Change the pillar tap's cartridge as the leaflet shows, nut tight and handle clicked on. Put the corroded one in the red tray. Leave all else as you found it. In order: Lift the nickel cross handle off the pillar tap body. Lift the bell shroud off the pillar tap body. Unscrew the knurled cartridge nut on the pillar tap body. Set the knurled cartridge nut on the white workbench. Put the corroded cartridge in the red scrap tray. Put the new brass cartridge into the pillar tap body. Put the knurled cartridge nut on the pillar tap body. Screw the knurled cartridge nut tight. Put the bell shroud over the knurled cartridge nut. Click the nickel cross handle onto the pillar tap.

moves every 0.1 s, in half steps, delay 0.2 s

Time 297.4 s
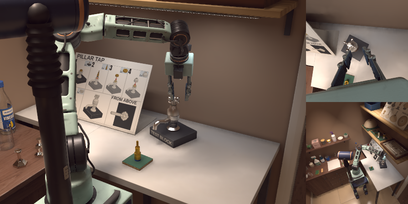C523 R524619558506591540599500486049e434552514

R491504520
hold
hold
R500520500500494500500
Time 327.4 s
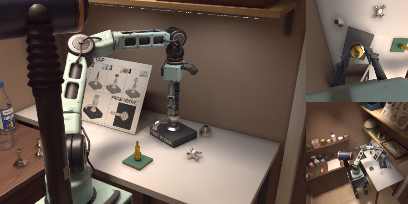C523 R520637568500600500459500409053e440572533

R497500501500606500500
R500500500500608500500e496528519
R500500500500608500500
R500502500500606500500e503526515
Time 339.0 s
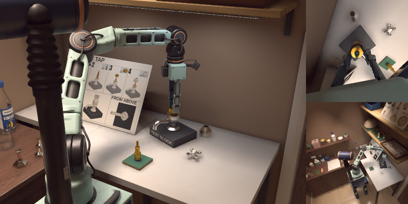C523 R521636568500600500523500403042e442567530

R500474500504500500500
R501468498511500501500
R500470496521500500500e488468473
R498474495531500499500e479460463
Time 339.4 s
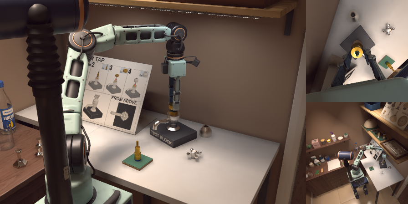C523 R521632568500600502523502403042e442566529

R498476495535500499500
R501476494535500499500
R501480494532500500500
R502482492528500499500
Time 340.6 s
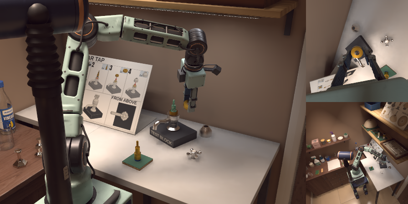C523 R536626550500591541523540411042e448550510

R551588499466502499500e548574566
R537594500462502499500e535578565
R522588501464500498500e520572555
R512578500471500498500e511564545
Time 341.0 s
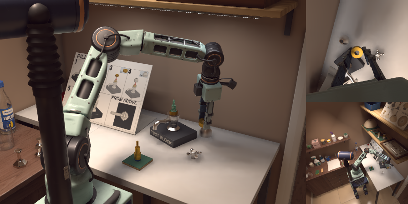C523 R549644548499598520522520405042e463563522

R505566498480500498500
R502550501489500499500
R500538500496500500500
R500526500
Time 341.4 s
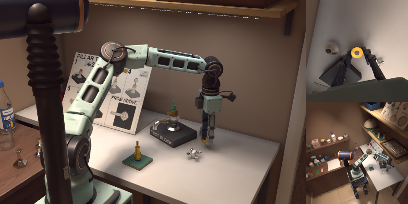C523 R552661548500600501522501403042e466577532

hold
R498502499
hold
hold
R500502500500500500517
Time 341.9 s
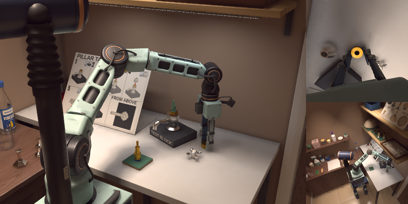C523 R552665547500600500522500403042e467580534

hold
hold
hold
hold
hold
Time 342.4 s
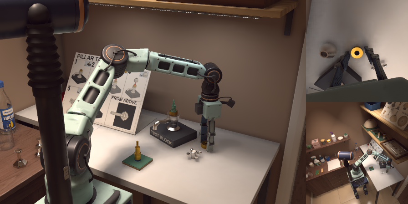C523 R552665547500600500522500403059e467580534

R500488500500500500481
R500468500
R499446502503496495500
R495426504507492488500e465458485
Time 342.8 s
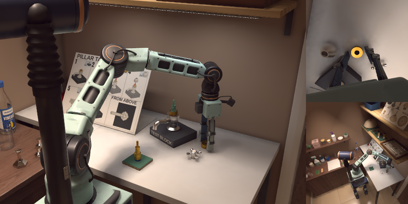C523 R552663547500600500522500403056e467580534

R490412506510490483500e444450480
R485406510513488477500e430442474
R476410514513486473500
R466414520512486470500
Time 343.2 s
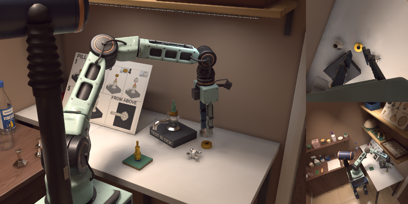C523 R551646549511599507529503404040e459571530

R453422526512486470500
R441434531510486469500e386464457
R430448539510484469500e378480459
R423466544509486471500
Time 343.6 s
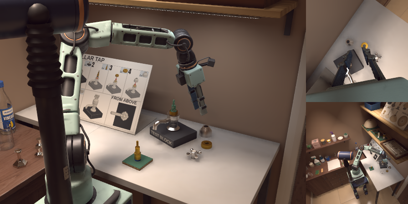C523 R542628553531593519540505409040e439558521

R423480544507488474500
R430492539505492480500
R443500532504494484500
R459504525503496490500
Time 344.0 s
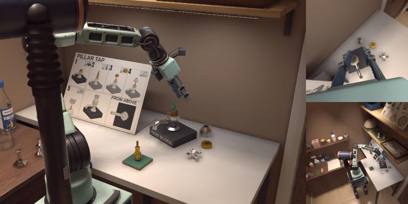C523 R526621562548583529550502413040e413555512

R476504514500498496500e470516500
R490502506
hold
hold
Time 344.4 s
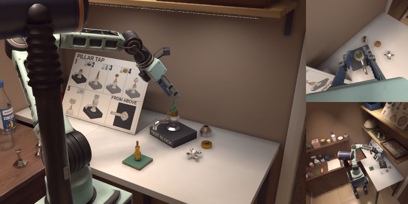C523 R518622566553579532552500415040e401559509

R502522501
R502544501
R502550501
R500546500
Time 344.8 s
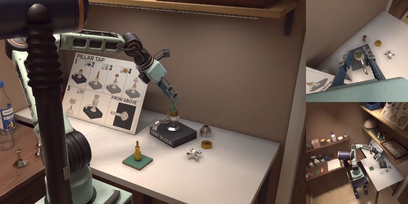C523 R518625566552579532552500415040e401559509

R500534500
R500522500
R500512500
hold
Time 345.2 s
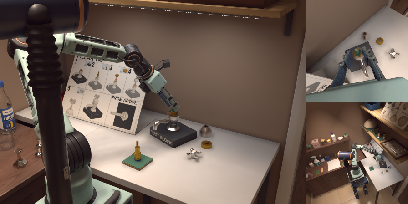C523 R518634567552579532552500415040e403559510

hold
R498500499500500500460
hold
hold
hold
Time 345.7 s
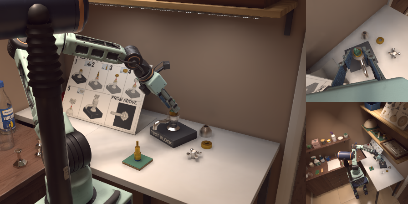C523 R518635566552579532552500415040e403559510

hold
hold
hold
hold
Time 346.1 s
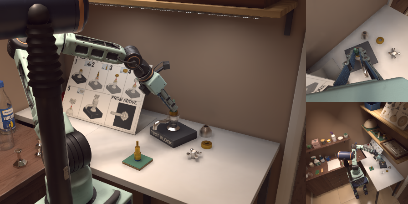C523 R518635566552579532552500415016e403559510

R500476500e493504501
R500450500e489502496
R494442499e486500492
R480446498500498500500e478502486
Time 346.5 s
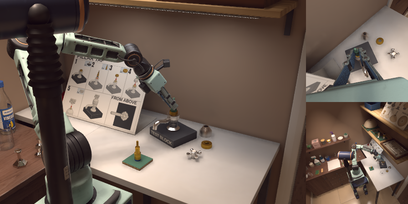C523 R518631566552579532552500415016e403559510

R454462497500494500500
R425476495499492502500
R406486496497492501500
R396492497496488503500e427524450
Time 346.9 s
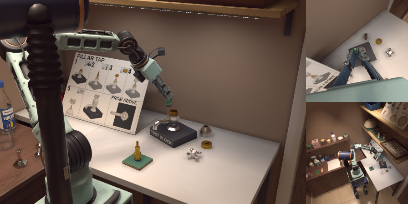C523 R511621566551579533555500416016e397559506

R391498506496486503500
R395502515498486503500
R395504524498486503500
R397506532496484503500e459526466
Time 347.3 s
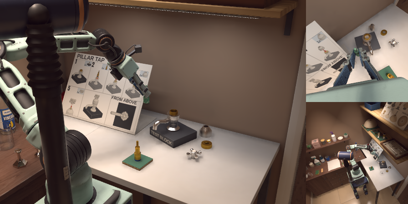C523 R488620566547580537562499422016e382564495

R396508538496482503500e466524470
R401510541498482503500e474518472
R401510546500482504500e480514475
R404512549498482503500e483512481
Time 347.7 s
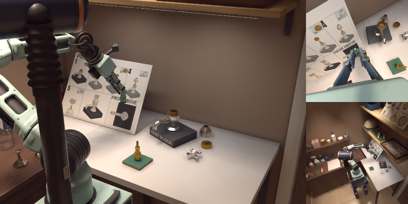C523 R465621573541582540571499430016e373570486

R405512550499480502500e486510483
R405512550501480503500e487510486
R404514549501480503500e490510490
R405514550501480503500e492510493
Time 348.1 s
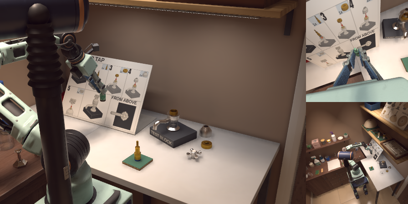C523 R444624583534583545580499440016e368573482

R407514551502480501500e492510498
R409514552502480501500e492510502
R409516552502480501500e494512506
R411516553503480502500e495514509
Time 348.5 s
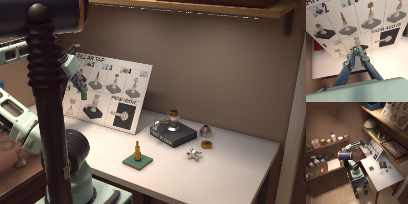C523 R422627594527583549588500453016e366576481

R407516556504480500500
R410516555503482499500
R412518559504482500500e496522528
R417518562504484500500e498526533
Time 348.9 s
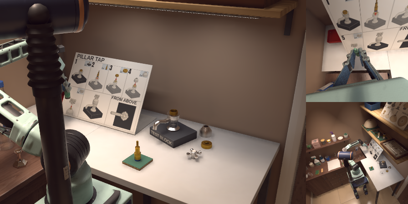C523 R402631606520582554594500466016e365580484

R422522566504484500500e502526542
R429522575504484500500e507528552
R446524584504484500500e517530564
R466526593504486500500
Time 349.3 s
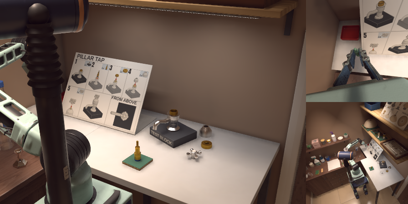C523 R383635620514581557597500477016e364586491

R493526599504488500500
R514526602504488500500
R525524594
R526520581
